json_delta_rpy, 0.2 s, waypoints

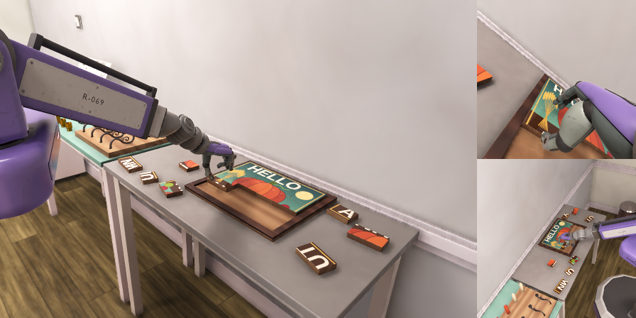R 569 295 786, 20 5 -98, 93 30 21, 56, tips 15 12 122, 24 83 123, 6 83 123, -8 31 78, -18 32 70. Base. Camera 230 -632 1258, 36 84 -40, 92 -39 2

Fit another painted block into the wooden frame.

{"arm": {"position": {"x": -16.1, "y": 47.4, "z": 19.7}, "rotation": {"roll": -0.9, "pitch": 3.4, "yaw": -25.0}, "grip": 0.71, "thumb": {"thumb_x": 0.0, "thumb_y": -5.0, "thumb_z": 0.0}, "index": {"index_x": 0.0, "index_y": 5.0, "index_z": 0.0}, "middle": {"middle_x": 0.0, "middle_y": 5.0, "middle_z": 0.0}, "ring": {"ring_x": -0.1, "ring_y": -0.6, "ring_z": -1.0}, "little": {"little_x": 0.2, "little_y": 0.4, "little_z": 0.8}}, "base": {"forward": 0.2, "left": -0.7, "turn_left": 0.0}}
